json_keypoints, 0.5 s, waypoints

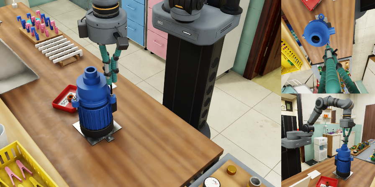R 594 136 223, 1 0 -100, -92 -38 -1, 4. Base. Camera 1048 639 732, -58 -50 -64, -66 75 1
{"arm": {"points": [593.1, 135.3, 343.5, 604.8, 140.4, 223.6, 582.8, 131.3, 223.4]}, "base": [0.0, 0.0, 0.000]}

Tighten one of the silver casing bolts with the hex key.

{"arm": {"points": [593.0, 135.8, 340.8, 601.0, 129.2, 220.9, 587.1, 143.5, 220.8]}, "base": [0.0, -0.1, 0.000]}
